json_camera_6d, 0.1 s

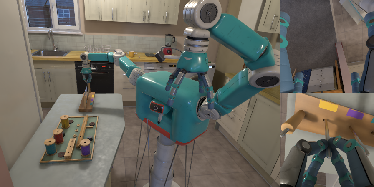R -455 -102 1539, -2 93 36, -34 33 -88, 1, tips 0 -7 123, 9 0 123, 0 7 123, -6 0 123. L 134 6 507, -5 92 40, -64 -33 69, 126, tips 0 73 123, 73 0 123, 0 -73 123, -73 0 123. Base. Camera 703, 5 -92 -39
{"right": {"position": [-0.455, -0.102, 1.539], "rotation": [0.940, 0.142, -0.312, -0.342, 0.334, -0.879], "gripper": 0.001, "thumb": [0.000, -0.007, 0.123], "index": [0.009, 0.000, 0.123], "middle": [0.000, 0.007, 0.123], "ring": [-0.006, 0.000, 0.123]}, "left": {"position": [0.134, 0.006, 0.507], "rotation": [-0.764, 0.222, -0.605, -0.643, -0.332, 0.690], "gripper": 0.126, "thumb": [0.000, 0.073, 0.123], "index": [0.073, 0.000, 0.123], "middle": [0.000, -0.073, 0.123], "ring": [-0.073, 0.000, 0.123]}, "base": [0.000, 0.000, 0.000]}

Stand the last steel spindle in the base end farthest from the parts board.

{"right": {"position": [-0.456, -0.092, 1.545], "rotation": [0.939, 0.143, -0.312, -0.343, 0.334, -0.878], "gripper": 0.000, "thumb": [0.001, 0.008, 0.113], "index": [-0.017, -0.002, 0.103], "middle": [0.004, -0.015, 0.107], "ring": [0.015, -0.002, 0.109]}, "left": {"position": [0.134, 0.006, 0.508], "rotation": [-0.764, 0.222, -0.605, -0.643, -0.332, 0.690], "gripper": 0.126, "thumb": [0.000, 0.073, 0.123], "index": [0.073, 0.000, 0.123], "middle": [0.000, -0.073, 0.123], "ring": [-0.073, 0.000, 0.123]}, "base": [0.000, 0.000, 0.000]}
